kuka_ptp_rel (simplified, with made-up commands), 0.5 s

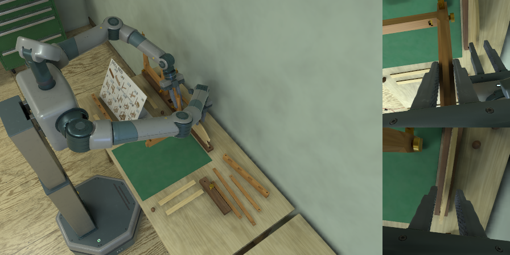R joints 77 19 -99 60 -94 72 -47, 739 -158 924, 0 0 -100, 100 -1 0, 33. L joints 90 16 -104 86 -78 52 -26, 641 -78 1063, 0 -44 -90, 100 -1 0, 24. Torso joints 874. Base. Camera 5 -1095 2448, 35 49 -80, 83 -56 2

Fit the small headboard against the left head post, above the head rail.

R: PTP_REL {A1 -3.49, A2 -2.34, A3 -0.34, A4 -5.60, A5 -0.76, A6 -2.98, A7 -2.66}
L: GRIP(0.9)
